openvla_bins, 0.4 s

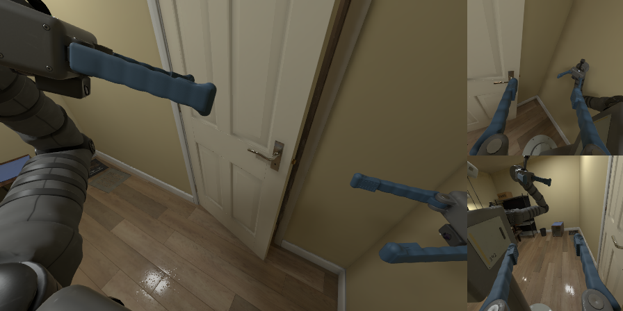R 231 90 275, -96 -9 25, 26 -57 78, 124. L -58 -92 233, 87 13 47, 37 46 -81, 119. Camera 1440, 0 -79 -61

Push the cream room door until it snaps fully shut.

128 128 128 128 128 128 255 169 133 184 137 111 171 97
